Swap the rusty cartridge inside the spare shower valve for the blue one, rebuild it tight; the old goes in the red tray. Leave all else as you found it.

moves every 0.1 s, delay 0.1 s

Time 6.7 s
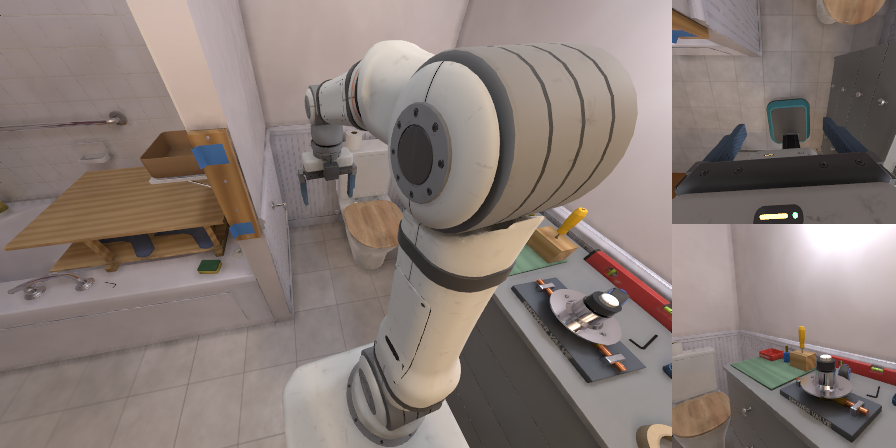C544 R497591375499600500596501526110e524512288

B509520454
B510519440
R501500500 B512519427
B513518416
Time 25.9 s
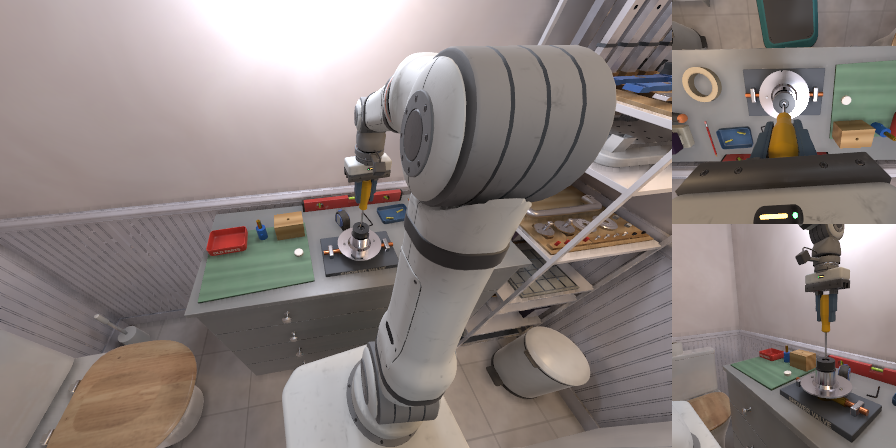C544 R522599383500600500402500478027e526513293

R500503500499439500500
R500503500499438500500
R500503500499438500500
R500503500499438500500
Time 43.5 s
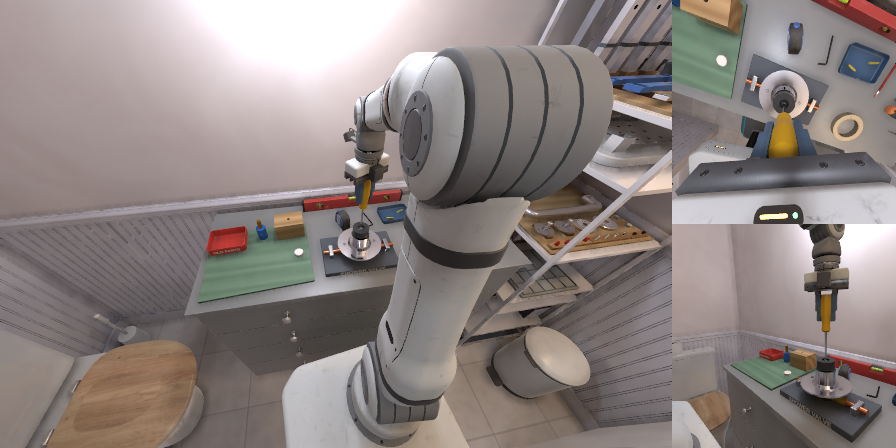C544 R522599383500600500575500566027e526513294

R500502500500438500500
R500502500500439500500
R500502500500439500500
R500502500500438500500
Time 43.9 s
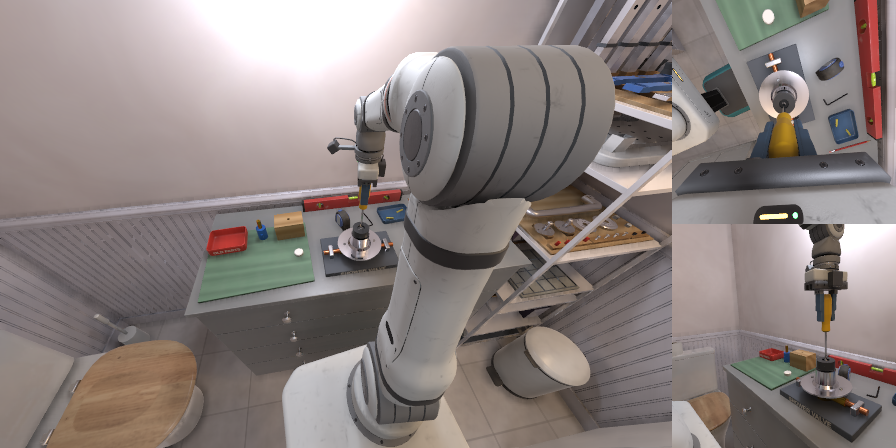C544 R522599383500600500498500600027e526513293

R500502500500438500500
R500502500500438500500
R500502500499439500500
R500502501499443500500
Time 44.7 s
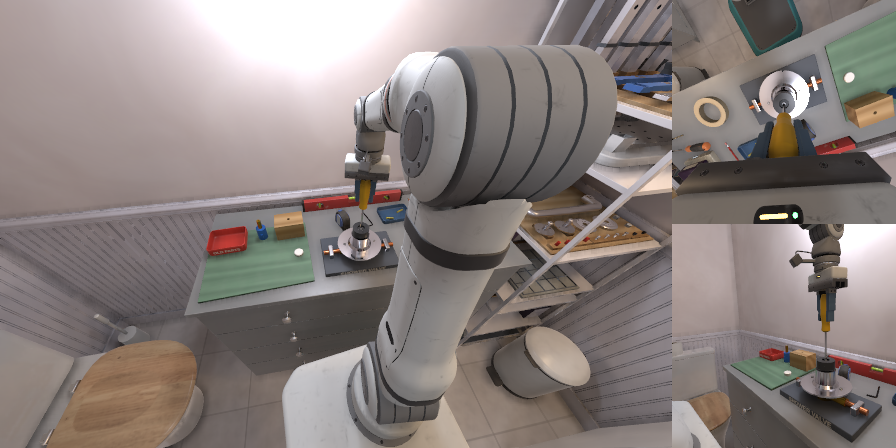C544 R522599382500600501401500513027e526513293

R501500501
R501498500500503500500
R500497500500523500500
R500498500500546500500
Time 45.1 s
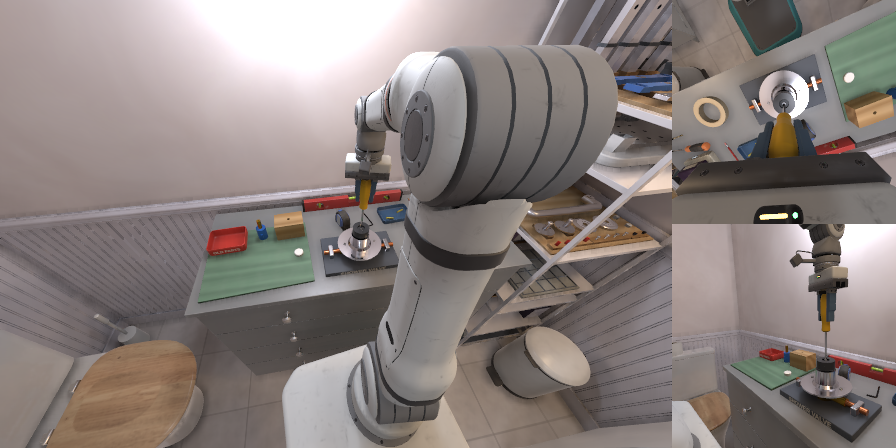C544 R522598382500600500401500515027e526513293

R499499500500558500500
R500500500500560500500
R500500500500560500500
R500500500500560500500
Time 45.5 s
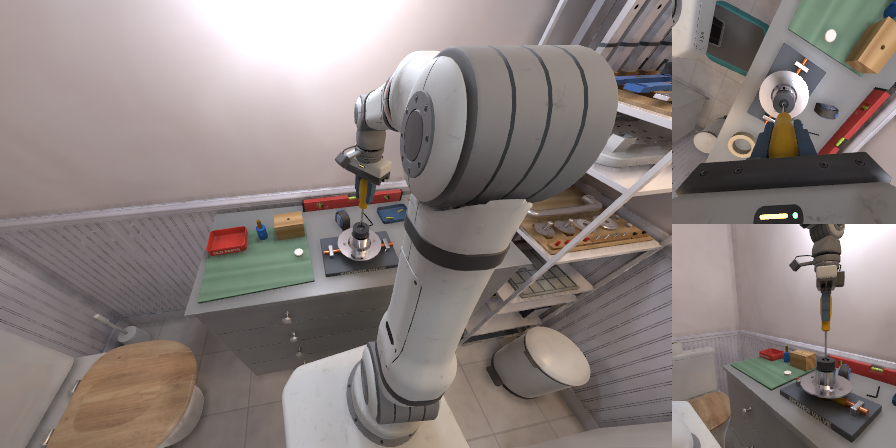C544 R522598382500600500437500578027e526513293

R500500501500560500500
R499499501500560500500
R500499500500561500500
R500500500500561500500
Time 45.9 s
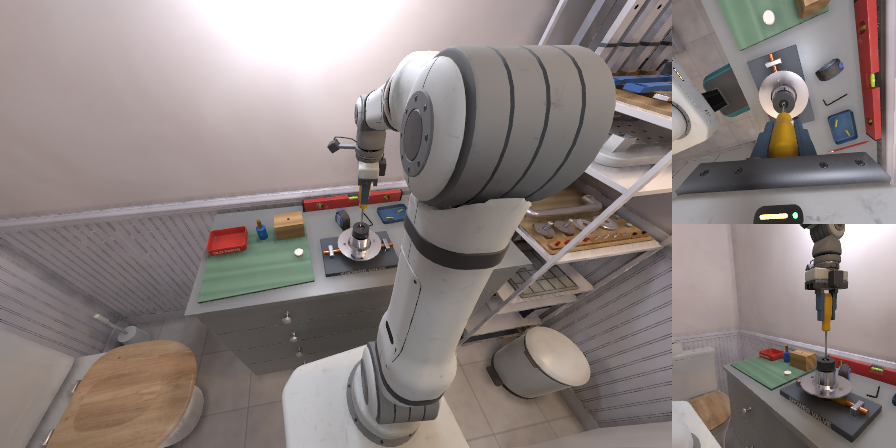C544 R522598383500600500518500598027e526513293

R500500500500560500500
R500500500500560500500
R500499500500560500500
R501500500500561500500
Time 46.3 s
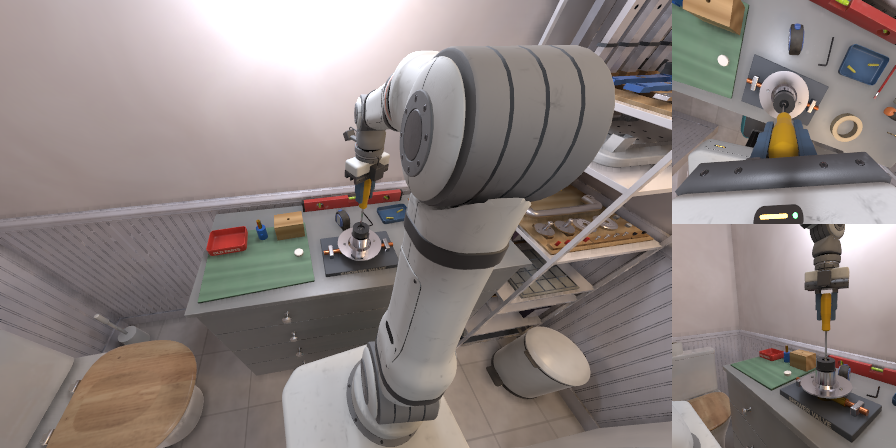C544 R522598383500600500587500549027e526513293

R501500500500561500500
R500500500500560500500
R500499500500560500500
R500499500500560500500
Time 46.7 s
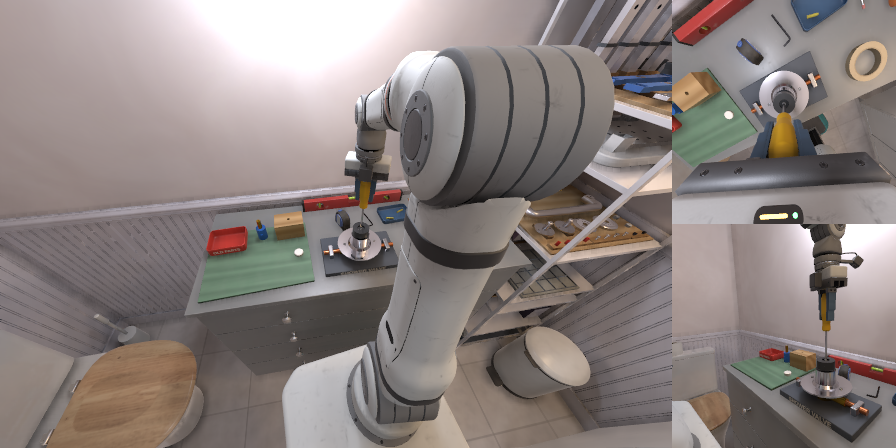C544 R522598383500600500594500465027e526513293

R501500500500561500500
R501500500500561500500
R500500499500560500500
R500500499500556500500
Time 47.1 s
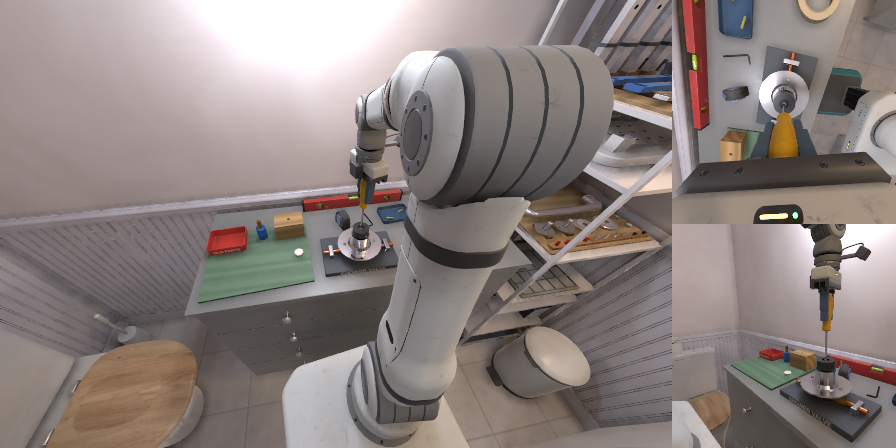C544 R523598383500600500533500406027e526513294

R500502499500536499500
R500504500500511499500
R500503500500479500500
R500503500500454500500
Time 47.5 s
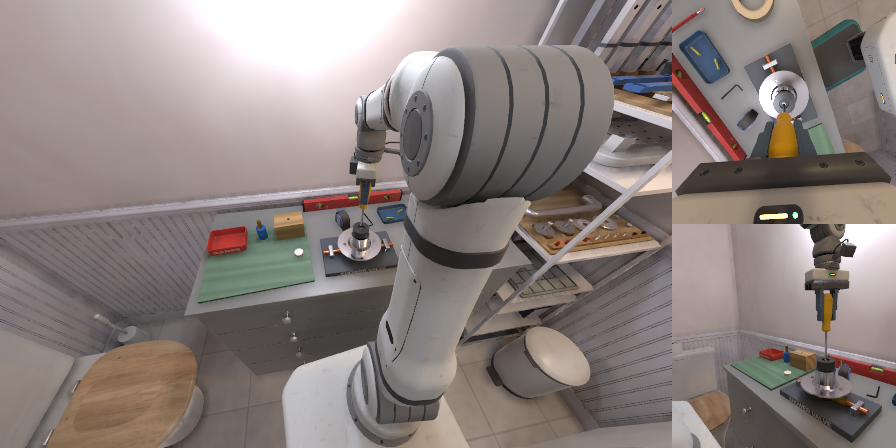C544 R523598383500600500482500402027e526513294

R500502501500441500500
R500502501500438500500
R500502501500438500500
R500502501500439500500
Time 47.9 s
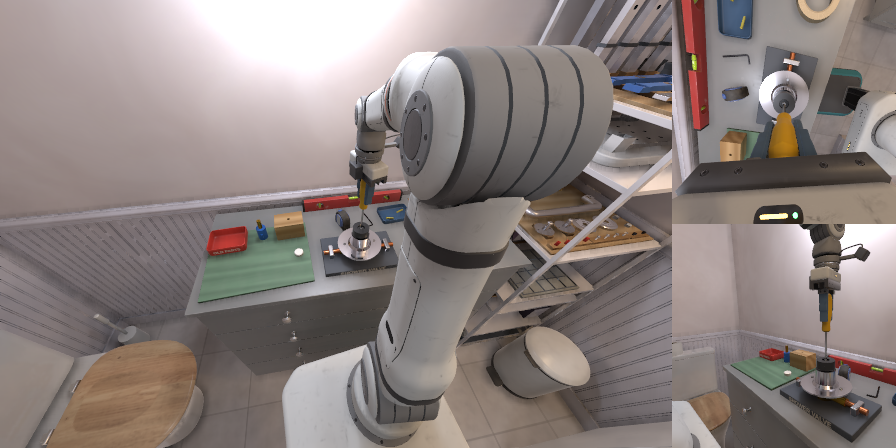C544 R522599383500600500553500415027e526513294

R500502500500439500500
R499502501500438500500
R499502500500438500500
R499502500500438500500
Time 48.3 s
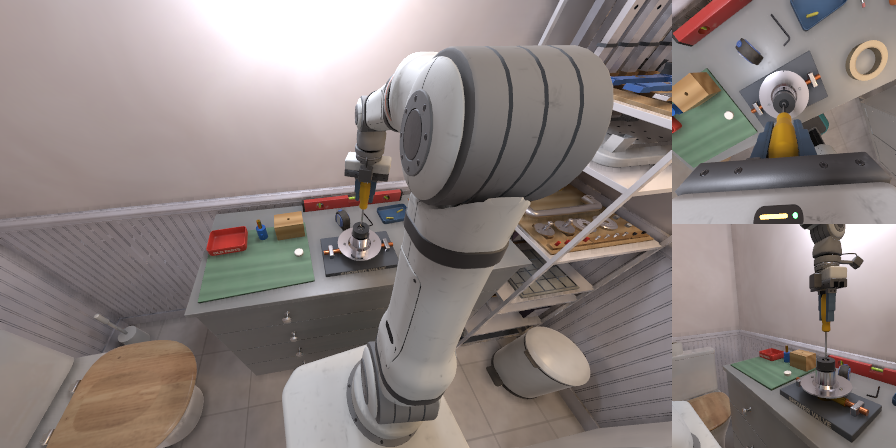C544 R522599383500600500599500485027e526513294

R500502500500439500500
R500502500500439500500
R500502500500438500500
R500502500500438500500
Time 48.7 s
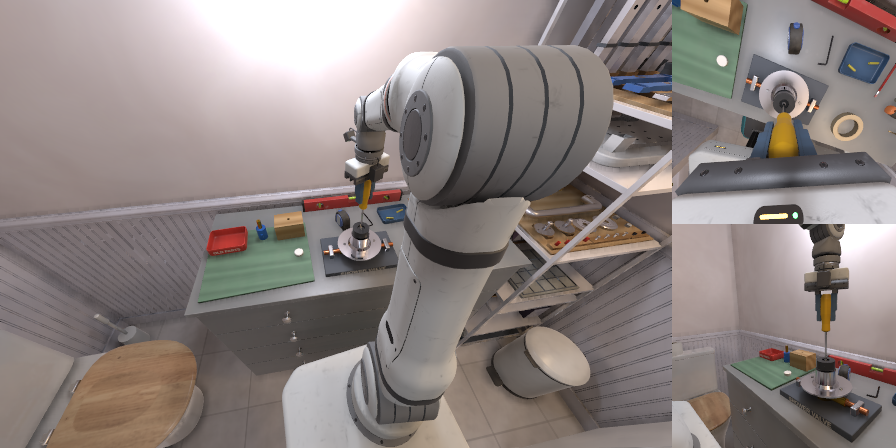C544 R522599383500600500575500566027e526513294

R500502500500438500500
R500502500500439500500
R500502500500439500500
R500502500500438500500
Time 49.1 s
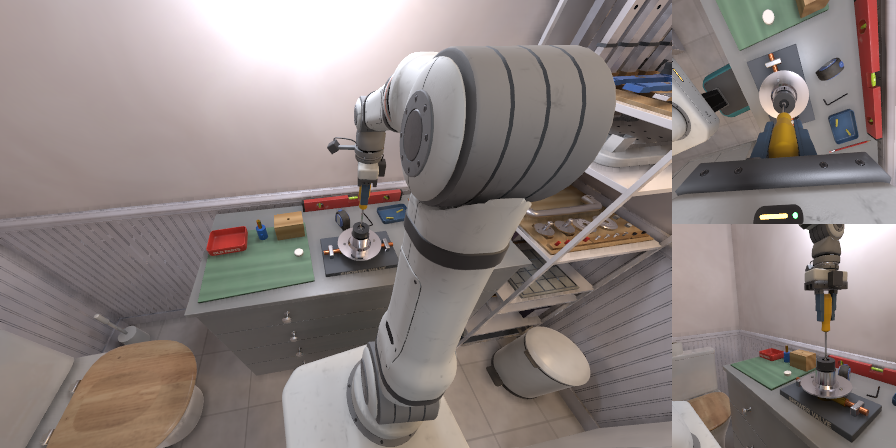C544 R522599383500600500498500600027e526513293

R500502500500438500500
R500502500499438500500
R500502500499439500500
R501502500500443500500
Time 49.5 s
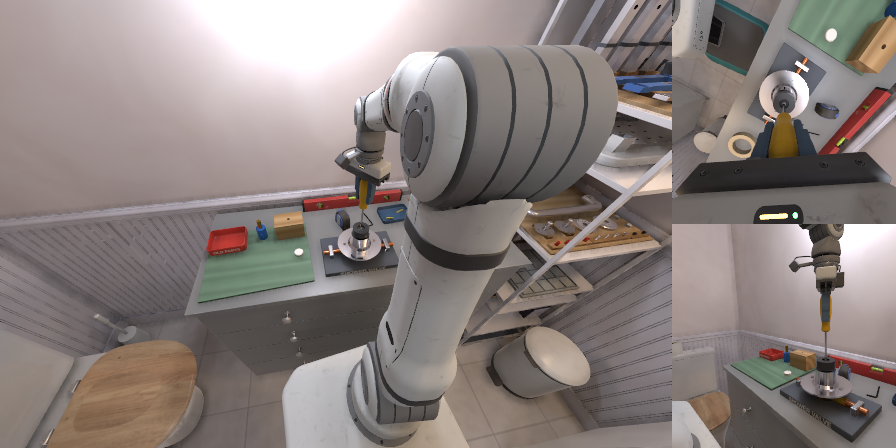C544 R522599383500600500422500563027e526513293

R501502500500462501500
hold
hold
hold
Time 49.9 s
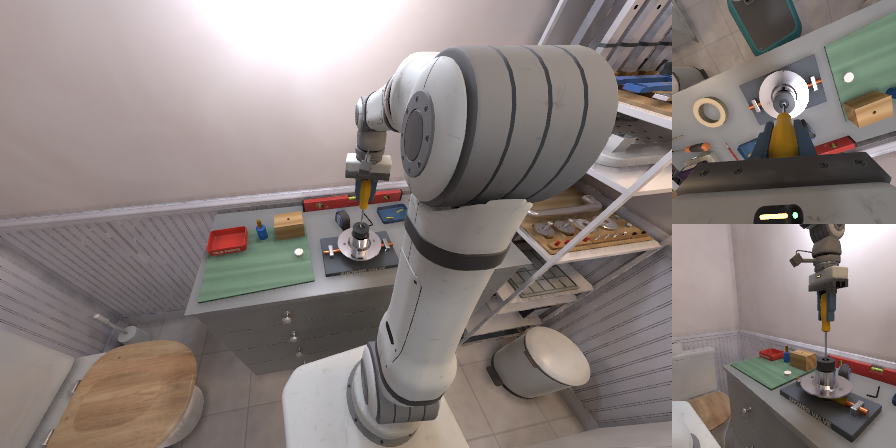C544 R522598383500600500401500513027e526513293

R500500500
R500498500500503500500
R499497500500521500500
R499498500500542500500
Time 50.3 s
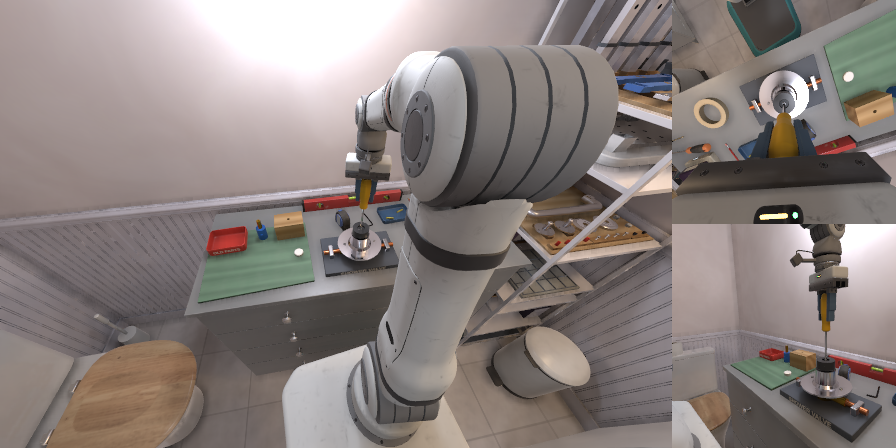C544 R522598382500600500402500518027e526513293

R500499500500553500500
R500500500500555499500
R500500500500556499500
R499500500500556500500
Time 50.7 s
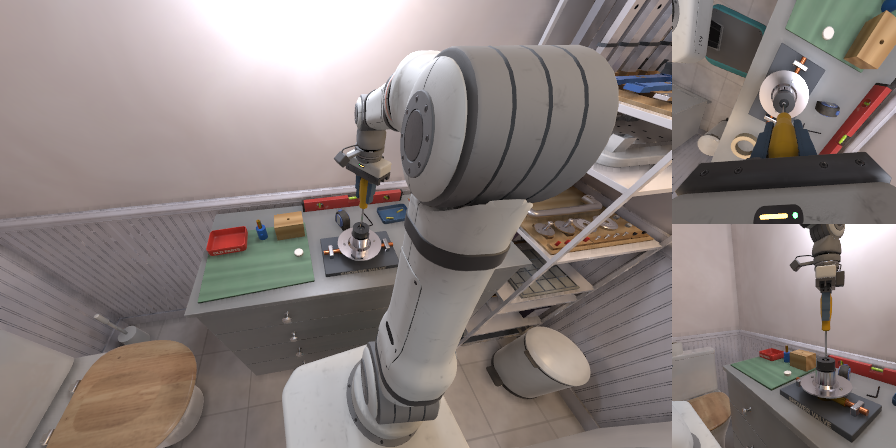C544 R522598382500600500440500580027e526513293

R500499500500556500500
R500499500500556500500
R500500500500555500500
R500500501500555500500
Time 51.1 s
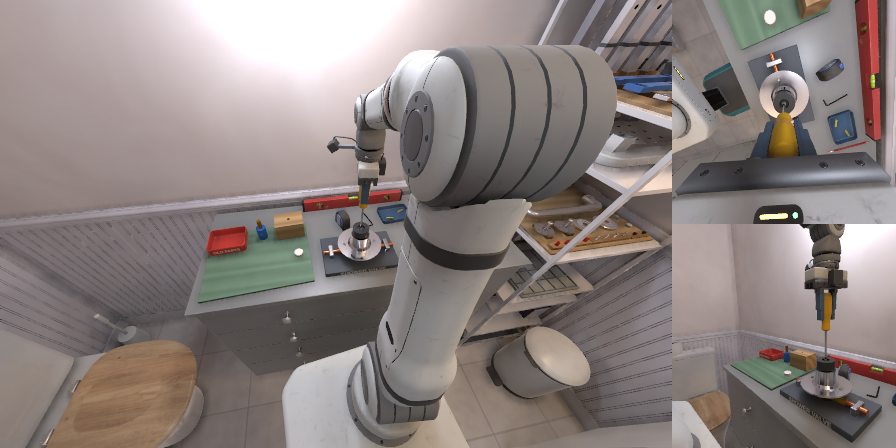C544 R522598383500600500517500599027e526513293

R500500501500556500500
R500500500500556500500
R500500500500556500500
R501499500500556500500
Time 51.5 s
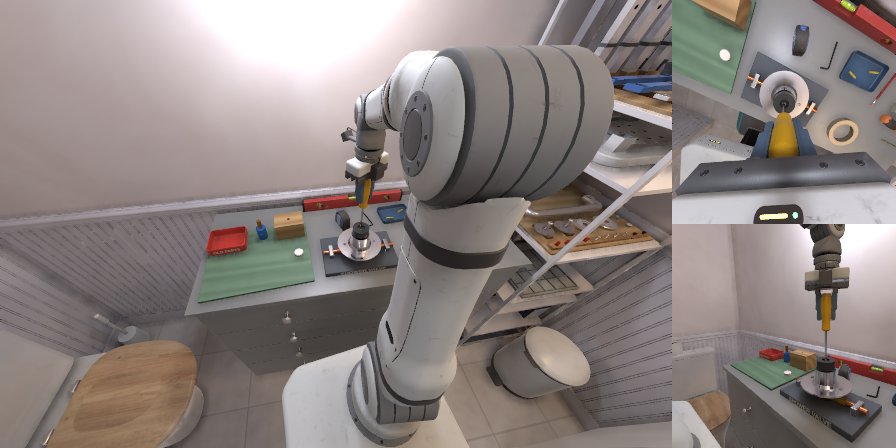C544 R522598383500600500582500557027e526513293

R501499500500556500500
R500500500500552500500
R500502500500533500500
R500504500500509500500
